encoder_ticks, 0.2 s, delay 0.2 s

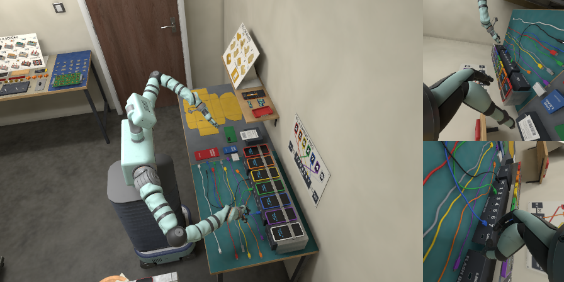R joints 36 78 -46 99 81 -32 -34, 537 -375 112, 49 -29 -82, 47 88 -3, 12, tips 15 22 90, 15 57 91, 5 37 62. L joints 66 94 -63 127 95 -27 -27, 471 218 275, 59 -4 -81, -18 97 -17, 81, tips 13 10 103, 18 -89 104, 3 -90 105. Torso joints 280. Base. Camera 242 -1133 1635, 10 66 -75, 98 -19 -3
2455,2941,1523,3179,2968,1685,1662,12,15,22,90,15,57,91,5,37,62,2800,3113,1334,3494,3127,1746,1741,81,13,10,103,18,-89,104,3,-90,105,280,0,0,2048

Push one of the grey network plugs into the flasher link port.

2362,2953,1609,3236,2710,1606,2051,13,15,21,90,15,58,91,5,37,62,2801,3112,1334,3494,3127,1746,1741,81,13,10,103,18,-89,104,3,-90,105,280,0,0,2048
